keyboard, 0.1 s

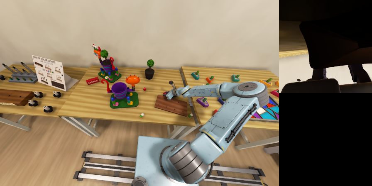R 253 679 554, -55 68 49, -67 0 -74, 30. Base. Camera 694, 0 78 63, 100 0 0

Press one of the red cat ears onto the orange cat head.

> x6
